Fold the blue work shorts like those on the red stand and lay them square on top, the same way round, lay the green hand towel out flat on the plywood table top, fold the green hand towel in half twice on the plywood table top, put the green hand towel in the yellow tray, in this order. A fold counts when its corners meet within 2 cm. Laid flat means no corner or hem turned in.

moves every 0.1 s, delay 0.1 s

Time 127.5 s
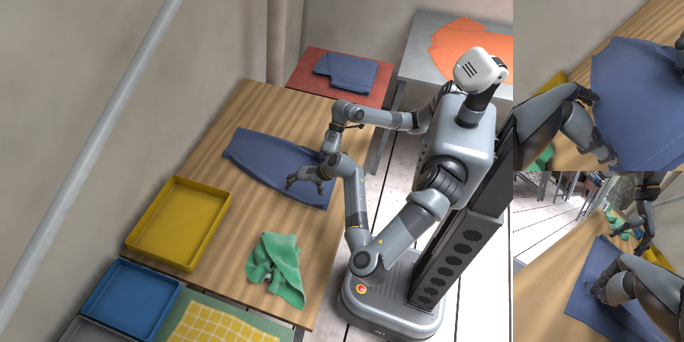C549 R575803525498600496453495412000t514546623i524548624m506551625r487547621e668781562 L546793486499600501590502457096t517513622i529394623m506393625r482393621e578756384

hold
R500499501499500501500
R500498502497500502500
R502498503495500502500
R503498504494500502500e508503495
R503498506495500503500
R503499506495500503500
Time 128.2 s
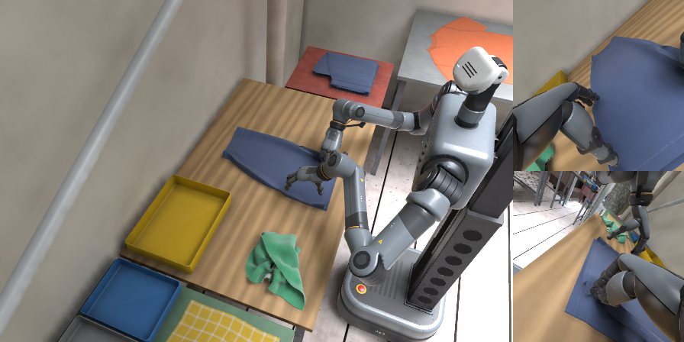C549 R575802526495599489453488412000t514546623i524548624m506552625r487547621e670782561 L546793486499600501590502457096t517513622i529394623m506393625r482393621e578756384

R503500506495500502500
R503500506496500501500
R503500506497499501500
R503499506497500502500
R503500505497500502500
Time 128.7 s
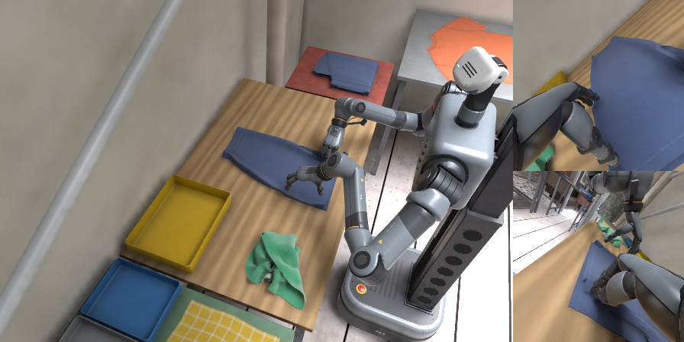C549 R577802529491598481454479414000t514546622i524548624m506552625r487547621e674783561 L546793486499600501590502457096t517513622i529394623m506393625r482393621e578756384

R503500505497500501500
R503500504
R502500503499500500500t503500500i500501500m500499499r500504500
Rt504499500i500502500
R500500500499500500500t503500499
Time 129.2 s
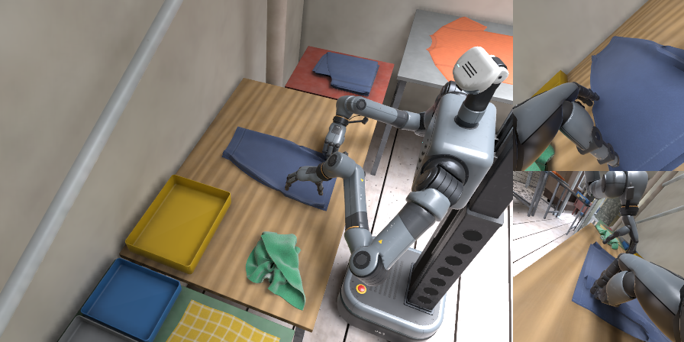C549 R578801531489597477455475415000t514545623i524549625m506552625r487548621e677783560 L546793486499600501590502457096t517513622i529394623m506393625r482393621e578756384

R500500500t503508496i500496498m500498499
Rm500498499
Rt502502499i500499500m500499500
hold
Rt501502499i500499500
Ri500500499
hold
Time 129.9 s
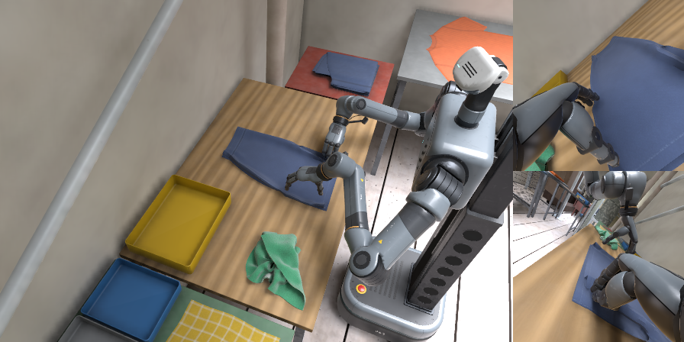C549 R578801532489597476455474415000t515542622i524551625m506551625r487551621e677783560 L546793486499600501590502457096t517513622i529394623m506393625r482393621e578756384

Rt501502499
hold
Ri500499501
hold
Ri500499500
hold
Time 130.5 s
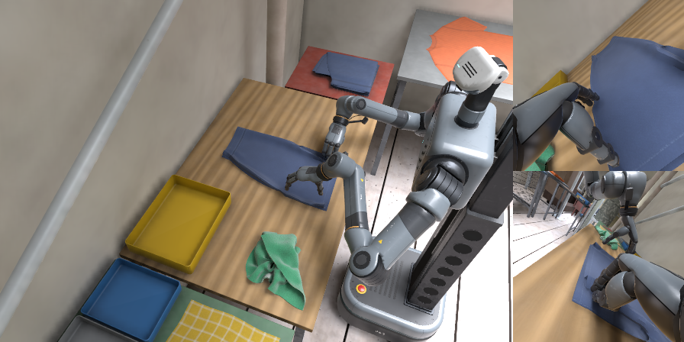C549 R578801532489597476455474415000t516542622i524553626m506551625r487551621e677783560 L546793486499600501590502457096t517513622i529394623m506393625r482393621e578756384

Ri500499499
hold
hold
Rt501503500
hold
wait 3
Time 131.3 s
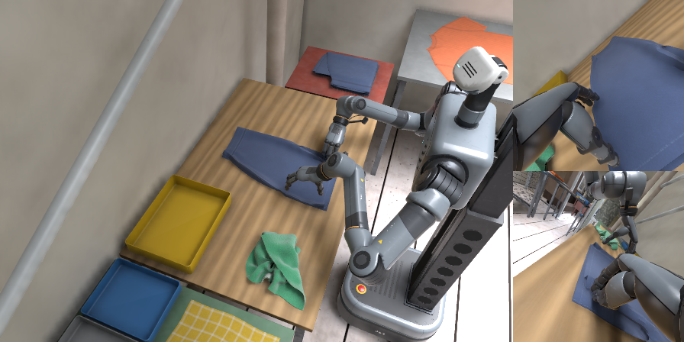C549 R578801532489597476455474415000t516542623i524553625m506551625r487551621e677783560 L546793486499600501590502457096t517513622i529394623m506393625r482393621e578756384

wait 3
Rm500499499
hold
R500500500501500500500 L501500498500499501500
Rm500498500 L502500496
R500499500501500500500 L503500494501498501500
R500499499502500499500 L504499492501496502500
R500499499503500499500i500498499 L505500490501495503500
R499498499503500499500m500499499 L505501490502495503500
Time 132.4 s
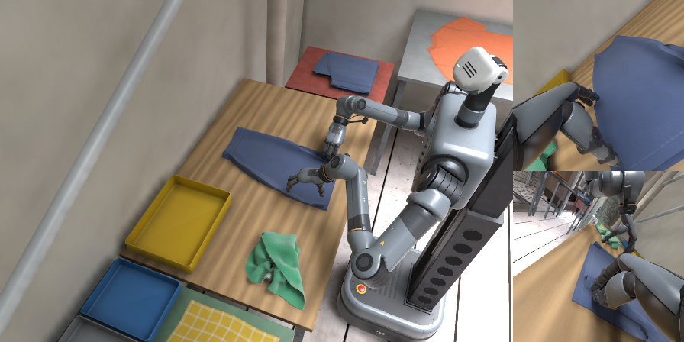C549 R578801531489597478454476414000t516542623i524553625m506551625r487551621e677782561 L548793484497600502592504460096t517513622i529394623m506393625r482393621e579756382

R499498499503500498500 L505501490502495503500
R499499498503500498500 L505500490502494503500
R499499497504500499500 L506501489502493503500
R499499497504500499500 L506501489502493504500
R499499497504500498500 L507502490502493504500
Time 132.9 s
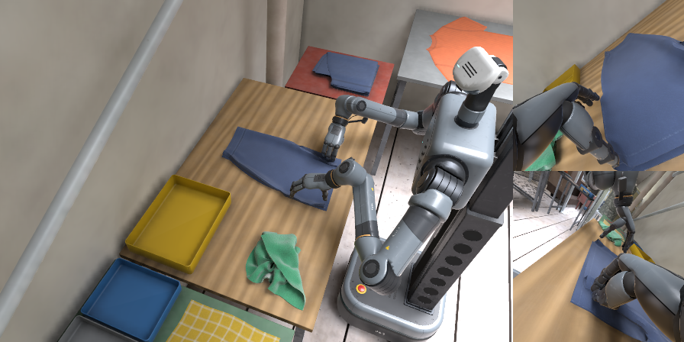C549 R578801531492598485454483413000t516542623i524553625m506551625r487551621e675782562 L550793478491599505595511471096t517513622i529394623m506393625r482393621e585757377

R498499497505500497500 L507502491502493504500
R497499496505500497500 L506504492502495503500
R496500495505500498500 L506507494501497501500
R496500495505500498500 L505509495
R497500496505500498500 L504510496
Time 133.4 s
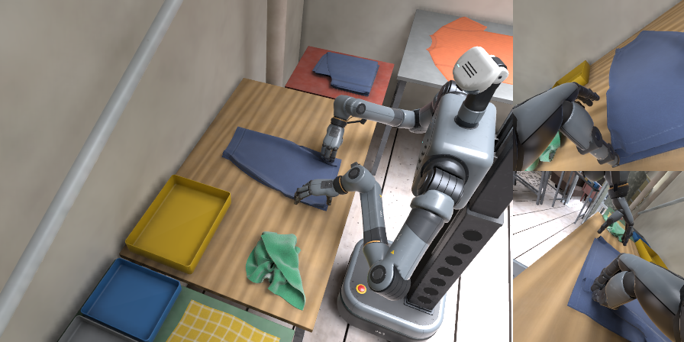C549 R576801529497600493453492412000t516542623i524553625m506551625r487551621e670781564 L553795473484598508597517481096t517513622i529394623m506393625r482393621e590758374

R497500497504500498500 L502511497
R498500497503500499500 L500510499
R499502498502500499500 L496508502
R500503499 L494505503e495500503
R500502501t501510497i499491498m500496499r500496500 L494502503
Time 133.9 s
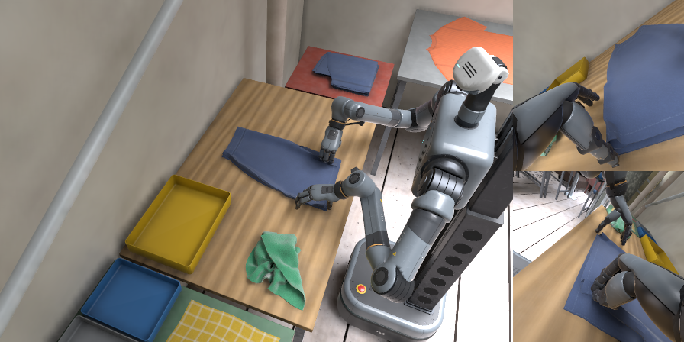C549 R575801528500600500453500412000t516542623i524553625m506551625r487551621e667780564 L553800472484599507597517481096t517513622i529394623m506393625r482393621e592759374

R500501501t504524490i499483494m500491496 L495501502
R500501500t506536480i498475488m500488493
Rt507536479i498475487m500488493
hold
Rt508534480m500487493
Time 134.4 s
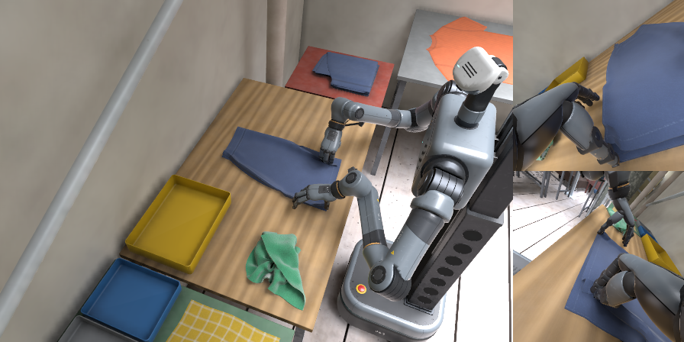C549 R575802528500600500453500412000t515547622i524550625m506551625r487547621e667780564 L552801473485599507597517481096t517513622i529394623m506393625r482393621e590759374

hold
L500501500
L500503500
L500505500
L500505500
L500504500
L500504499
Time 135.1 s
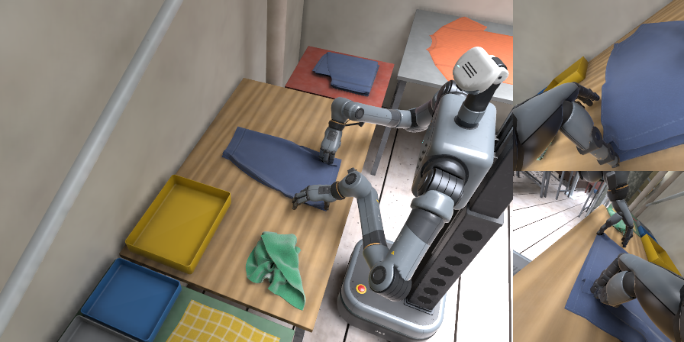C549 R575802528500600500453500412000t515547622i524550625m506551625r487547621e667780564 L551802474485599508597517481096t517513622i529394623m506393625r482393621e591759375

hold
L500503499
L500502500
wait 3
Lt500500499
Lt500499500
hold
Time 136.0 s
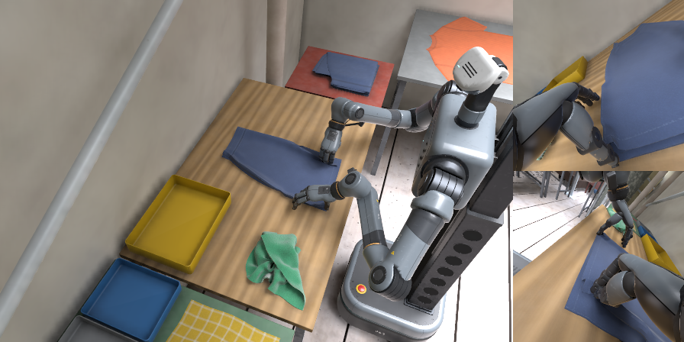C549 R575802528500600500453500412000t515547622i524550625m506551625r487547621e667780564 L552802474485599507597516481096t517513621i529394623m506393625r482393621e591759375

Lt501497501
Lt501496501
Lt501495501
hold
R500501500
R500502500
R500504500
R499504500
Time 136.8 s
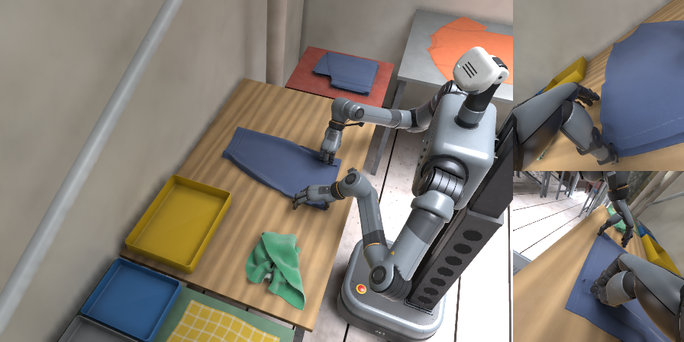C549 R575802528500600500453500412000t515547622i524550625m506551625r487547621e667780564 L552802474485599507597516481096t517509622i529394623m506393625r482393621e591759375

R499504500
L499503499
R500502500
hold
hold
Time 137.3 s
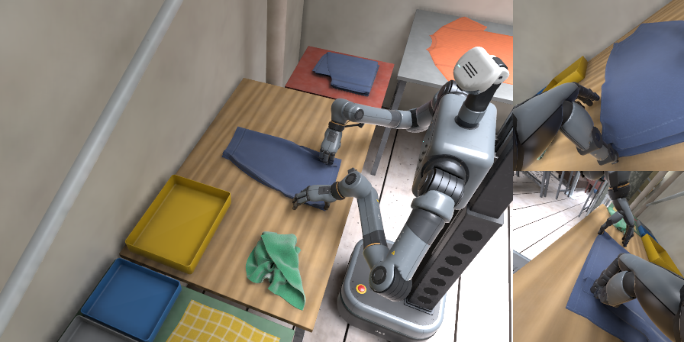C549 R575803528500600500453500412000t515547622i524550625m506551625r487547621e667780564 L552802474485599508597516481096t518509622i529394623m506393625r482393621e591759375

R500501501
L499502500
R501502502
R502501504
R503501505
R503502504
R503501504
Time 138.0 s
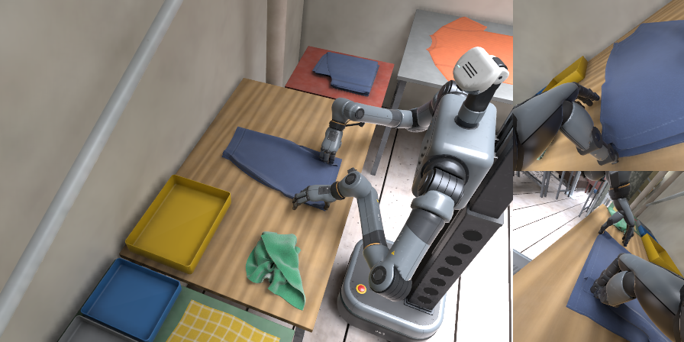C549 R576803529500600500453500412000t515547622i524551625m506551625r487547621e668780565 L552802474485599507597516481096t518509622i529394623m506393625r482393621e591759375

R503501504
R502501504
R502501504
R502501504 L499503499
R503501504
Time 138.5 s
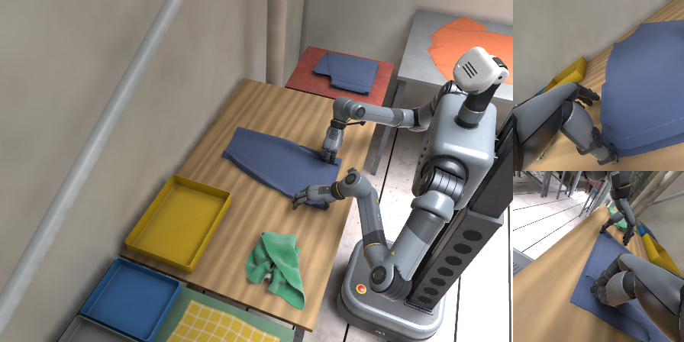C549 R578803531500600500453500412000t515547622i524550625m506551625r487547621e670780565 L552802474485599508597516481096t518509622i529394623m506393625r482393621e591759375

R503501504
R502501504 L499502500
R502501503
R501501503
hold
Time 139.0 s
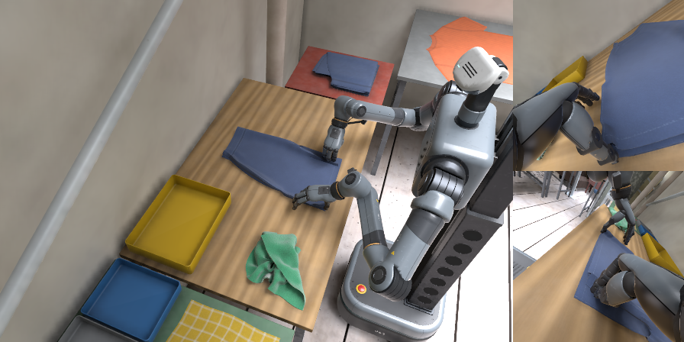C549 R579803533500600500453500412000t515547622i524551625m506551625r487547621e671780566 L552802474485599507597516481096t518510622i529394623m506393625r482393621e591759375

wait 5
Lt499498501
hold
Lt499498500
L500503499
hold
Lt500498501
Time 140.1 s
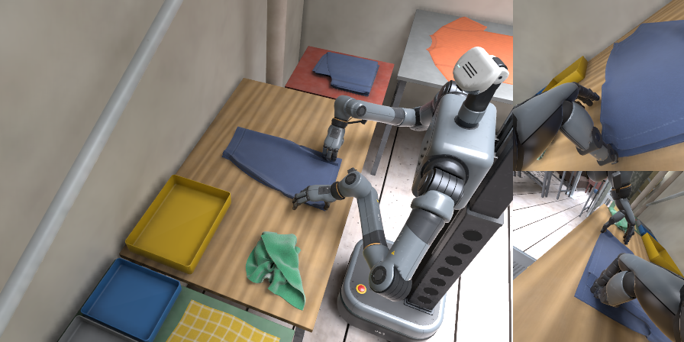C549 R579803533500600500453500412000t515547622i524551625m506551625r487547621e672780566 L552802474485599508597516481096t517509622i529394623m506393625r482393621e591759375

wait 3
Lt500499500
hold
hold
L499502500
hold
L499503500
hold
hold
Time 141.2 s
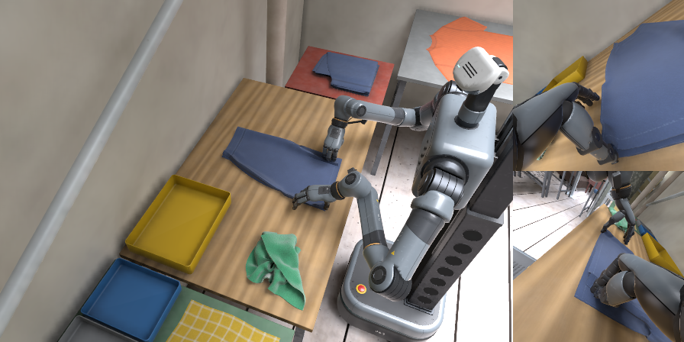C549 R579803533500600500453500412000t515547622i524551625m506551625r487547621e672780566 L552802474485599508597516481096t517509622i529394623m506393625r482393621e591760375

R500501500
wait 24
R500499500
hold
R500498500
R499497500
R499496500
R498497499
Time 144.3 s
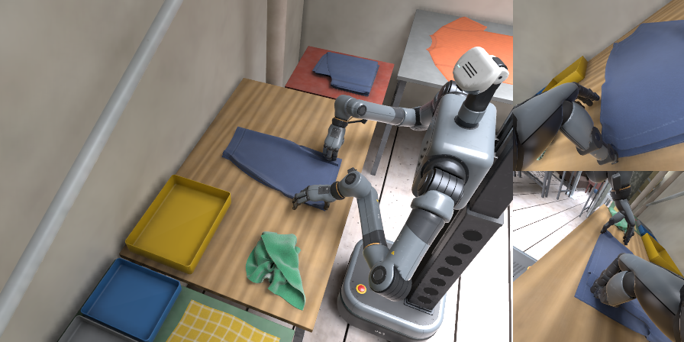C549 R579803533500600500453500412000t515547622i524550625m506551625r487547621e671779566 L552802474485599507597516481096t517509622i529394623m506393625r482393621e591760375

R497498497
R497499496
R497500496t503501500i500497498m500498498r500504500
R497501496t502499500i500499499m500499499
R498502497t506529484i498479490m500489494r500499500 Lt501499500
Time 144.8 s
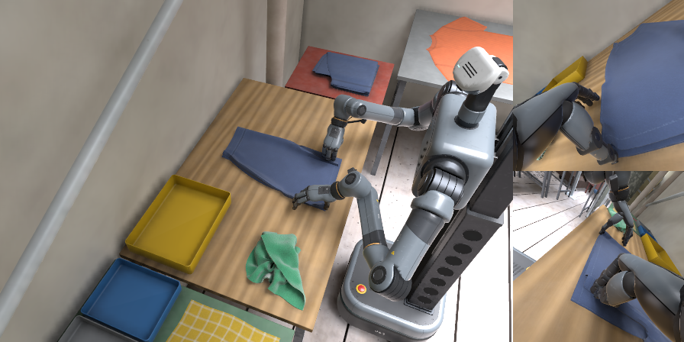C549 R578801532500600500453500412000t515546622i524551625m506552625r487548621e670779566 L552802474485599507597516481096t517509622i529394623m506393625r482393621e591760375

R499503499t507536479i498474488m500487493r500498500
R499503500i498474487m500486493
R499502500 Lt501498501
Rt508532481 L499502499
R500501500
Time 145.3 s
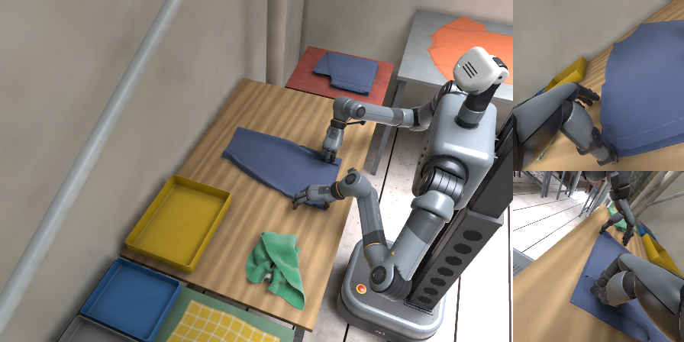C549 R577803531500600500453500412000t514548621i524549625m506552626r487548621e669780566 L552802474485599507597516481096t517510622i529394623m506393625r482393621e591760375

hold
Lt500499500
hold
R500502500
R500504500 L500503500
R500505500
R500505500m500486492
Lt500499500
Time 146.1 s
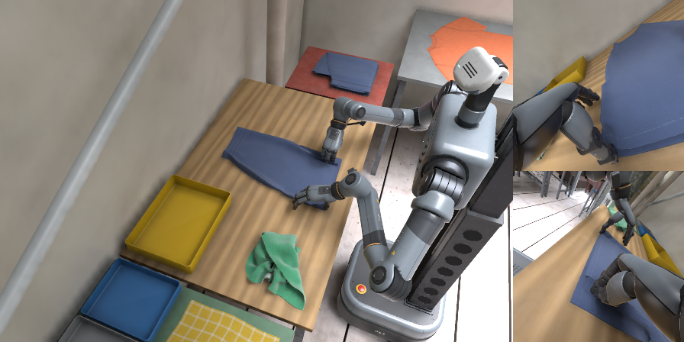C549 R577803531499600500453500412000t514548622i524549625m506552626r487548621e670780565 L552802474485599508597516481096t518509622i529394623m506393625r482393621e591759375

R500504500
R500503501
Lt500498501
hold
R500503500
R500503501 Lt500499500
R501503502
R502503504
R503503504 L499502499
